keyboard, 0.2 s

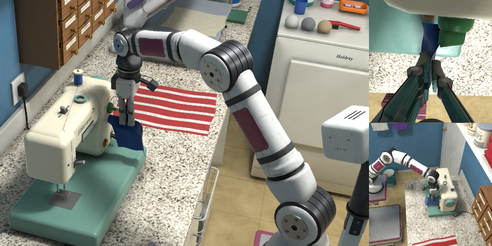R -91 907 1386, 1 100 -1, 19 1 98, 2. Camera 2011, 5 55 84, 100 -8 0

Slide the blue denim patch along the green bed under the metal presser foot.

> a2 e1 x2
